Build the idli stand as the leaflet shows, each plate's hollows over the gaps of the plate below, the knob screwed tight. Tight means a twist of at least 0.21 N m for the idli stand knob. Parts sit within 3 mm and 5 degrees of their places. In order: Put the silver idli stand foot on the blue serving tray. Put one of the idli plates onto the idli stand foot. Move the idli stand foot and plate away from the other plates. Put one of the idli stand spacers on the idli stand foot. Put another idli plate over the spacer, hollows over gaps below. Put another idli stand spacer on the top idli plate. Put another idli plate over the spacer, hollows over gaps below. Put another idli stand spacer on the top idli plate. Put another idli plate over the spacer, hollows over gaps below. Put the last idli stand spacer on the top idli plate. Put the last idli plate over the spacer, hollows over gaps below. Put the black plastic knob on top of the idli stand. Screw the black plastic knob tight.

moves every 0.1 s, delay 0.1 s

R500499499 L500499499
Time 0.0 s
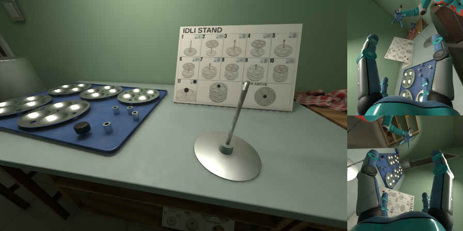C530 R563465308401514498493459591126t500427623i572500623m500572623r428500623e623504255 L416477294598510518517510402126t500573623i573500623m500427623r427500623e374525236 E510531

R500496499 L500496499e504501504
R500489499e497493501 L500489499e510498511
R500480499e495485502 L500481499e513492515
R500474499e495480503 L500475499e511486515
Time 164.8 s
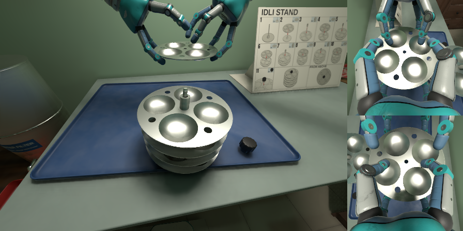C541 R521516339440580493548543577085t500451623i549500623m500550624r450500623e605486295 L500512339578562508551444435114t500564623i563500623m500436623r436500623e408475285 E494542

R497494457m500498500 L497494456499500500500
R497499456 L497498455
R498501455499500499500 L498500455
R497500455 L498501455
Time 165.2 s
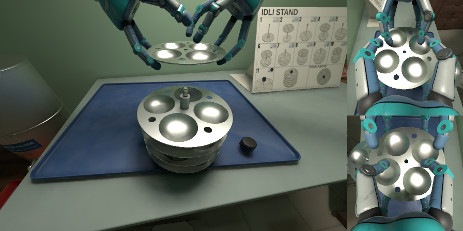C541 R520514321440580492548543576085t500451623i549500623m500549624r450500623e613486291 L499510321578562508551444435114t500564623i563500623m500436623r436500623e396469281 E494542

R497501457499499500500m500499499 L497501456499499499500
R497501459 L497500458
R498500464 L498499463e493483494
R498499470 L498499469e494485495
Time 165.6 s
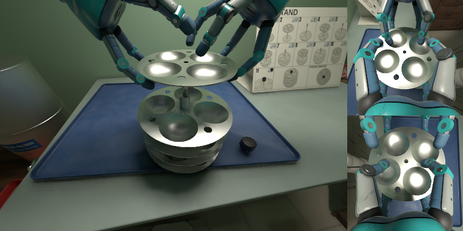C541 R519515303440580491548544576084t500451623i549500623m500549623r450500623e618487287 L498511303579561508551443436114t500564623i563500623m500436623r436500623e390463277 E494542

R499501477 L499501477e496491497
R499504483 L499504483
R500506490 L500506490
R500508495m500500501 L500509495
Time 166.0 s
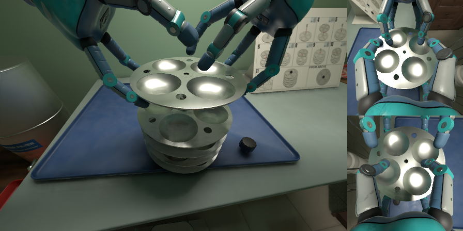C541 R518516294440580491548544576084t500451623i549500623m500549623r450500623e620489286 L497513294579561508551443436114t500564623i563500623m500436623r436500623e388459275 E494542

R500507498 L500508499
R500506499 L500507500
R500503500
hold
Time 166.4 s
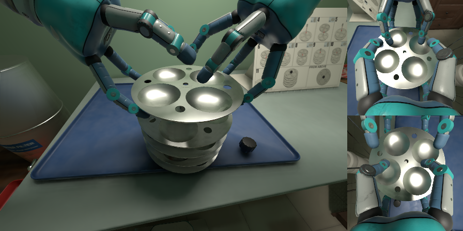C541 R518520293440580491547544576085t500451623i549500623m500550623r450500623e620491285 L497516293579561508551443436114t500564623i563500623m500436623r436500623e388462275 E494542

hold
Rm500499500
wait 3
R500500498 L500500498
R500501498 L500501498
R500502498 L500502498
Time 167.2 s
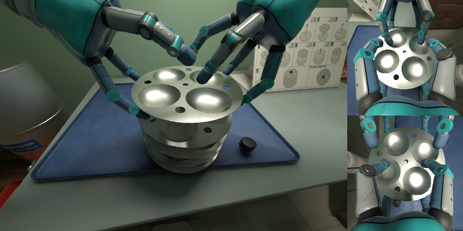C541 R518520293440580491547544576085t500451623i549500623m500549623r450500623e620491284 L497517293579561508551443436114t500564623i563500623m500436623r436500623e388462275 E494542

R500503499 L500503499
R500504499 L500504499
R500504499 L500503499
L500502499
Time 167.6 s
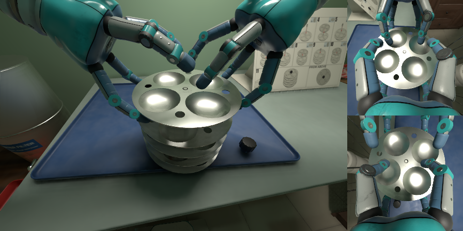C541 R518522293440580491547544576085t500451623i549500623m500549623r450500623e620492284 L497518293579561508551443436114t500564623i563500623m500436623r436500623e388464276 E494542

Rm500499499 Lr500500499
hold
hold
hold
R500501499 L501500499r500500501
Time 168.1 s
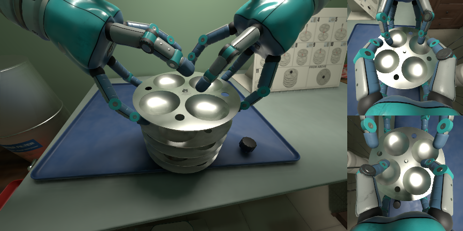C541 R518522293440580491547544576084t500451623i549500623m500549623r450500623e620492284 L497519293579561508551443436114t500564623i563500623m500436623r436500622e388464276 E494542

R500503499m500500501 L501503499
R500505499 L500504499
R501504499m500500501 L499504499
R504502500 L496502499
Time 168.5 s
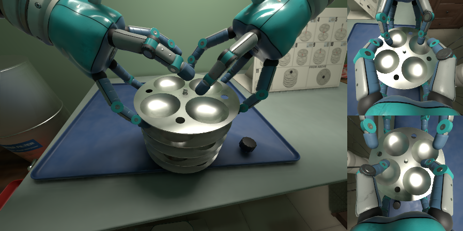C541 R518524293440580491547544576085t500451623i549500623m500549623r450500623e620493283 L497521293579561508551443436114t500564623i563500623m500436623r436500623e388466276 E494542

R507500500 L493500499
R510499500 L491499498
R511498500 L490498498
R511498501 L489498498
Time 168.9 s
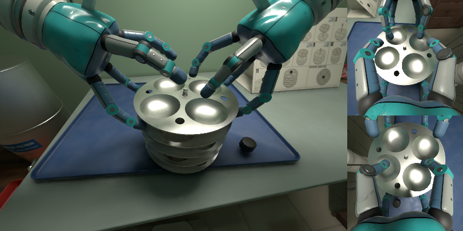C541 R521525293440580491547544576084t500451623i549500623m500549624r450500623e623493281 L495522293579561508551443436114t500564623i563500623m500436623r436500623e386465274 E494542

R511497501 L489497498
R511495501 L488495498
R511493500e505497496 L489493498e492489493
R507494500e507492497 L493494498
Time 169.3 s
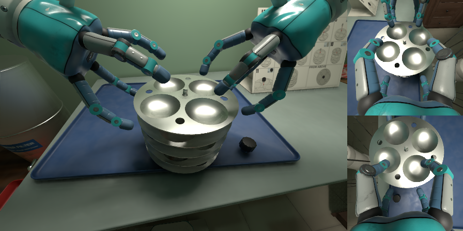C541 R526524294440580491547544576084t500451623i549500623m500549624r450500623e627491279 L490521292579561508551443436114t500564623i563500623m500436623r436500623e382463271 E494542

hold
R501498500
hold
R501497499500499499500t500503500i496500500m500497500r505500501 L500498499
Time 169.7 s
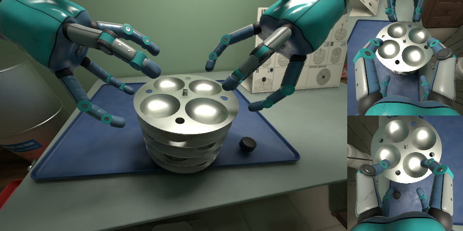C541 R528523294440580491547544576084t500451623i549500623m500549624r450500623e628489278 L488519292579561508551443436114t500564623i563500623m500436623r436500623e381460270 E494542

R501488498502496498500t500511500i488500500m500489500r513500501 L497496499
R502477498504492497500t500511500m500489500r512500500 L494493499
R504468497505487496500t500511500i489500500m500488500r511500500 L493490499
R506463496505485495500t500505499i492500499m500492499r508500499 L492489499
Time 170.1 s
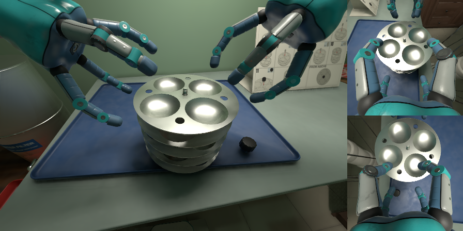C541 R528518294443582490544540580068t500460623i541500623m500541624r460500624e628485280 L487518292579561508551443436114t500564623i563500623m500436623r436500623e380459269 E494542

R506461496506484494500t500518495i474500492m500475492r525500492 L492489500
R506461496506484494500t500506499i493500498m500492498r508500498 L491490501
R506462496506484494500t500497501i504500501m500504501r495500501 L490491504500501500500
R509467494506485494500 L489491506
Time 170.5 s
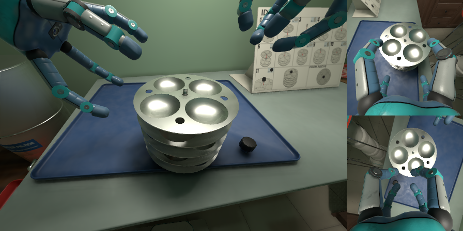C541 R531502293453587485526530592035t500474621i522500620m500523620r478500620e625475285 L483514292579561508551443436114t500564623i563500623m500436623r436500623e377458265 E494542

R516479491506484494500t500495501r492500502 L489491509
R521494489506484494500i503500501r497500501 L488492513501500500500
R517513492506484495500 L487491515
R510527495506484494500 L485489516
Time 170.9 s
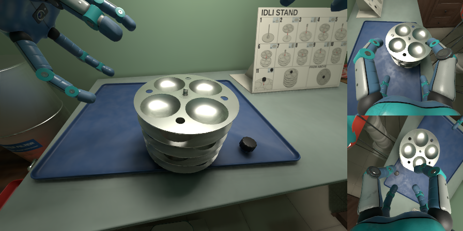C541 R538494289465592484506519598053t500466623i533500623m500533623r467500623e624467286 L478511296579561508551443435114t500564623i563500623m500436623r436500623e374459261 E494542

R505534497506485494500 L485488516
R504536497506485494500 L485487515500501500500
R504536497506484494500 L486488515
R503536497506484494500 L486489515501500501500
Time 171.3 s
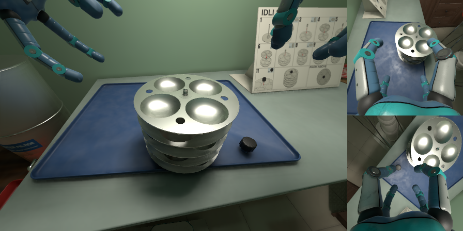C541 R542508288476596486484511598054t500466623i533500623m500533623r466500623e624473286 L471506303579561508550443435114t500564623i563500623m500436623r436500623e371460259 E494542

R503537498506485494500 L485491515
R504537498506485494500 L486493515
R504536497506484494500 L488496513
R503536497507484494500 L490497511500501500500
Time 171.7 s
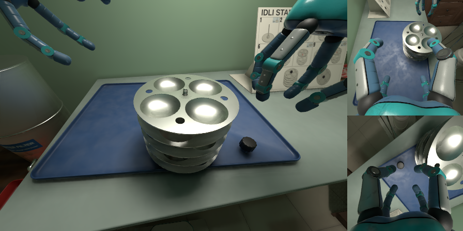C541 R543525287488599490462505592054t500466623i533500623m500533623r466500623e621481287 L465503310578562508551444434114t500564623i563500623m500436623r436500623e371461258 E494542

R503535498507485494500 L492498509
R504532498506486495500 L494498507
R503525498504489496500 L495499505
R502517498503493497500 L496499503
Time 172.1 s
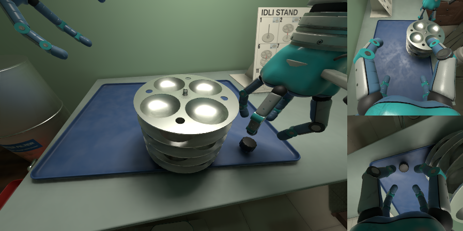C541 R545540287497600498442500581054t500466623i533500623m500533623r466500623e619489286 L461502315578562507550444434114t500564623i563500623m500436623r436500623e371462258 E494542

R501508499502496498500
hold
hold
hold
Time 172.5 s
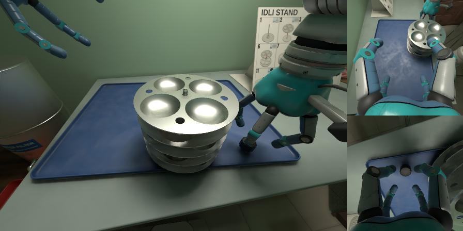C541 R545545286500600501436500577054t500466623i533500623m500533623r466500623e618491286 L460502316578562507550444434114t500564623i563500623m500436623r436500623e371462258 E494542

hold
R501509500t500505500i495500500m500496500r505500500
R501519501499501501500
R501521501t500505500i495500500m500496500r505500500
R500517500t500505500i495500500m500496500r505500500
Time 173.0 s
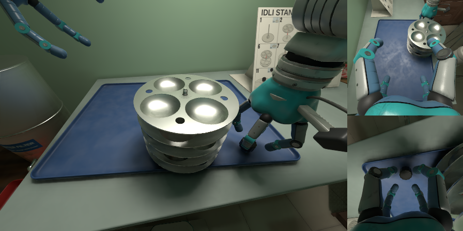C541 R545550287500600500437500577047t500470623i530500623m500530623r470500623e618493285 L460502316578562507550444434114t500564623i563500623m500436623r436500623e371462258 E494542

R500511499t500504500i495500500m500496500r505500500
R500506499t500504500i495500500m500496500r505500500
Rt500504500i495500500m500496500r505500500
Rt500504500i495500500m500496500r505500500
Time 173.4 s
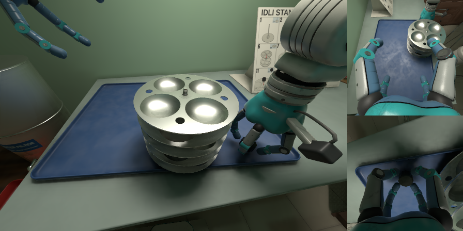C541 R545555287500600499437500577037t500476623i524500623m500526623r475500623e618496283 L460502316578562507550444434114t500564623i563500623m500436623r436500623e371462258 E494542

Rt500504500i495500500m500496500r505500500
Rt500504500i495500500m500496500r505500500
Rt500504500i500500499m500496500r501500499
Rt500499500i500500499m500496500r500500499
R500498499t500508496i486500494m500489495r514500494
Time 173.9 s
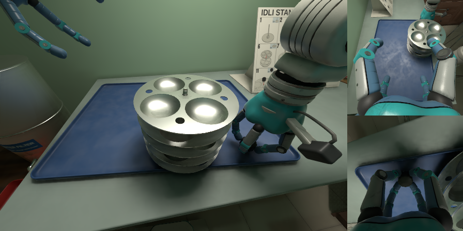C541 R545555287499600500437500577029t500480623i521500624m500522623r479500624e618496283 L460502316578562507550444434114t500564623i563500623m500436623r436500623e371462258 E494542

R500491499t500516491i475500487m500478488r525500487
R500483499t500523487i468500480m500471481r532500480
R500472499t500521488
R500463499
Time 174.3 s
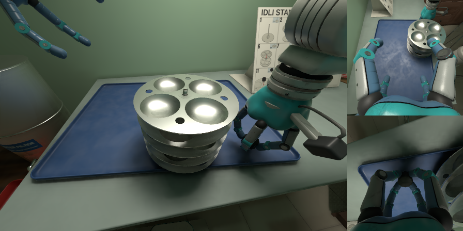C541 R545552287499600500437500577025t500481622i519500622m500520622r481500623e618495284 L460502316578562507550444434114t500564623i563500623m500436623r436500623e371462258 E494542

R499455500m500472483
R498451499
R493450500
R487453500500496500500
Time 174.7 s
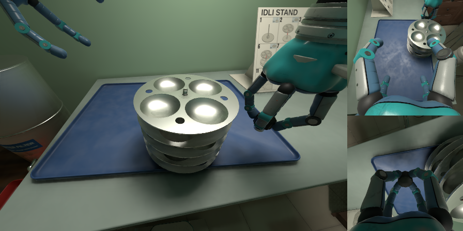C541 R545534287500600500437500577025t500481622i519500622m500520622r481500623e618485288 L460502316578562507550444434114t500564623i563500623m500436623r436500623e371462258 E494542

R480462501500476500500
R476471502499454500500e474478518
R474477503499444500500e474472517
R473479503500443500500e472476515 Le500497499
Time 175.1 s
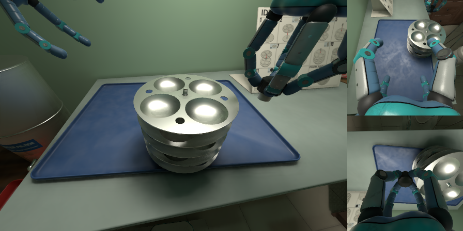C541 R538518288500600500414500550025t500481622i519500622m500520622r481500623e609475296 L460502316578562507550444434114t500564623i563500623m500436623r436500623e371462258 E494542

R472479502500443500500e469483513
R473479502500442500500e471477511
R473480502500443500500e472479508
R473479502500443500500
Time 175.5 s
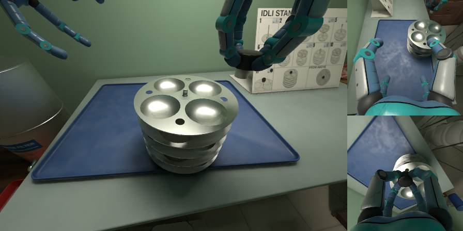C541 R526509289500600500406500467025t500481622i519500622m500520622r481500623e597464302 L460502316578562507550444434114t500564623i563500623m500436623r436500623e371461258 E494542

R472478503500442500500e472481505 Le500497501
R473483502500442500500e474482504
R474493503500442500500e475492503
R478506502500442500500
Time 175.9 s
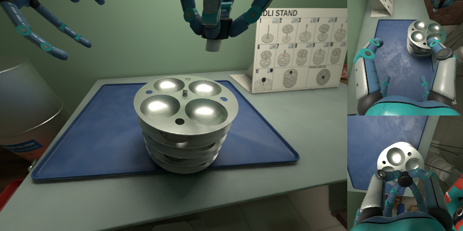C541 R514501291500600500463500407025t500481622i519500622m500520622r481500623e584458304 L460503316578562507550444434114t500564623i563500623m500436623r436500623e371462258 E494542

R487517501500442500500
R495522500500443500500
R500522499500442500500
R501517499500442500500t500521488i470499481m500472482r531499481
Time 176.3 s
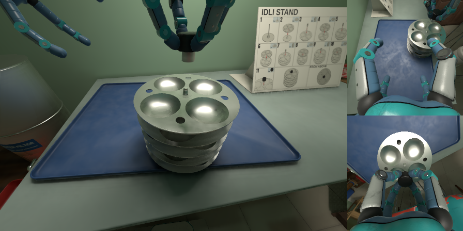C541 R507507292501600500546499411025t500481622i519500622m500520622r481500623e578462305 L460502316578562507550444434114t500564623i563500623m500436623r436500623e371461258 E494542

R500512499500442500500
R500508499500446500500
R500503499500466500500
hold
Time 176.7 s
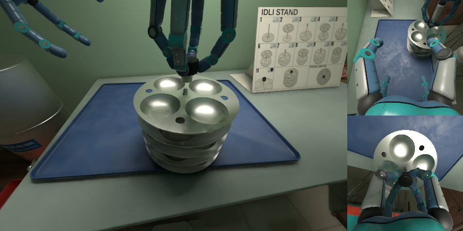C541 R507513292500600500597500476025t500482622i519500622m500520622r481500623e578467305 L460502316578562507550444434114t500564623i563500623m500436623r436500623e371461258 E494542

hold
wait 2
R501499499500500500500i470499482r530499481
Ri470499482r530499481
Ri470499482r530499481
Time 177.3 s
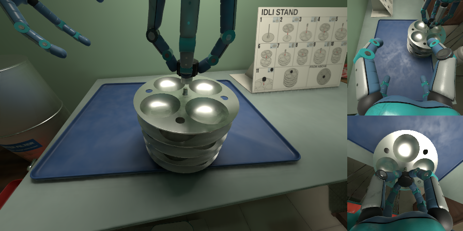C541 R507514292500600500599500487025t500482622i519500622m500520622r481500623e578467305 L460502316578562507550444434114t500564623i563500623m500436623r436500623e371461258 E494542

Ri470499481r530499481
Ri470499481r530499481
R500499500i470499481r530499481
R499500501i470499481r530499481
R499502501i470499481r530499481
R499503501i470498481r530498481
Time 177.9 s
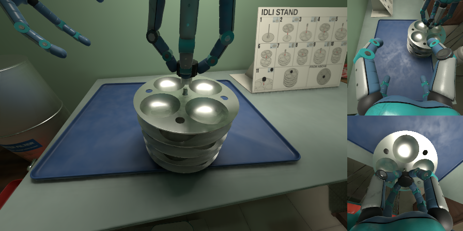C541 R507514292500600500599500487025t500482622i519500623m500520622r481500623e578467305 L460502316578562507550444434114t500564623i563500623m500436623r436500623e371461258 E494542

R500503500i470498481r530498481
R500502499i470498481r530498481
R500502499i470498481r530498481
R500502499i470498481r530498481
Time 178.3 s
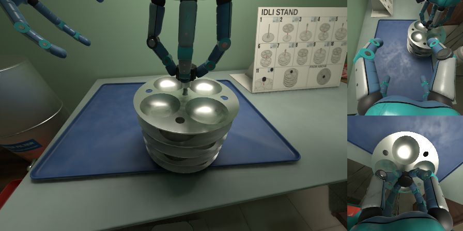C541 R507516292500600500599500487025t500482622i519500623m500520622r481500623e578468305 L460502316578562507550444434114t500564623i563500623m500436623r436500623e371461258 E494542

R500501499i470498481r530498481
R500501499i470498481r530498481
R500502499i470498481r530498481
Ri470498481r530498481
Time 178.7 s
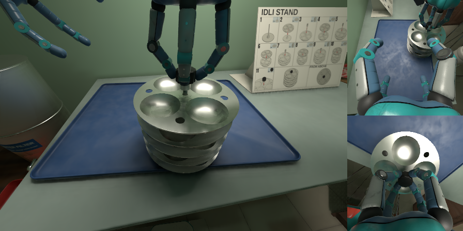C541 R507517292500600500599500487025t500482622i519500623m500520622r481500623e578469305 L460502316578562507550444434114t500564623i563500623m500436623r436500623e371461258 E494542

Ri470498481r530498481
Rt500521487i470498481r530498481
Ri470498481r530498481
Ri470498481r530498481
Ri470498482r530498481
Ri470498482r530498481
R500500499i470498482r530498481
R500502499i470498482r530498481
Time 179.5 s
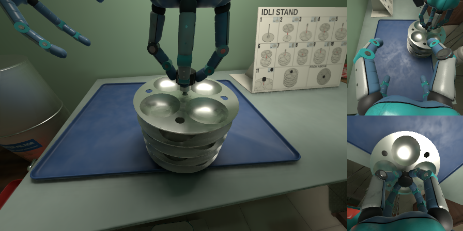C541 R507517292500600500599500487025t500482622i519500623m500520622r481500623e578469305 L460502316578562507550444434114t500564623i563500623m500436623r436500623e371461258 E494542

R500503499i470498482r530498482
R500502499i470498482r530498482
Ri470498481r530498481
Rt500521488i470498481r530498481
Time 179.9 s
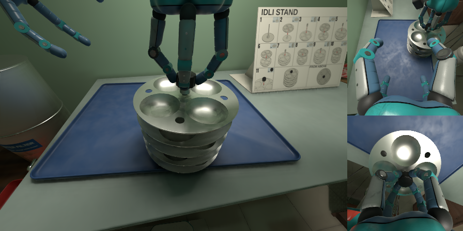C541 R507519292500600500599500487024t500482622i519500623m500520622r481500623e578470305 L460502316578562507550444434114t500564623i563500623m500436623r436500623e371461258 E494542

Ri470498482r530498482
Ri470498482r530498482
Ri470498482r530498482
Ri470498481r530498481
R500501499i470498481r530498481
R500503499i470498482r530498482
R500505499500503500500i470498482r530498482
R500506500500522500500i470498482r530498482
R500506500500543500500i470498482r530498482
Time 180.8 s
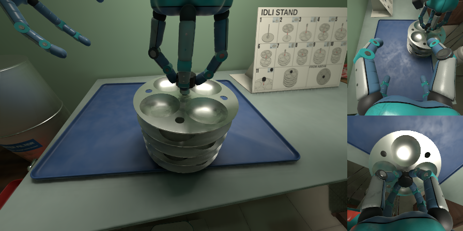C541 R507519292500600500599500485024t500482622i519500623m500520622r481500623e578471305 L460502316578562507550444434114t500564623i563500623m500436623r436500623e371461258 E494542

R500506499500552500500i470498482m500471482r530498482
R500506499500555500500i470498482r530498482
R500506499500555500500i470498482r530498482
R500505499500555500500i470498482r530498482
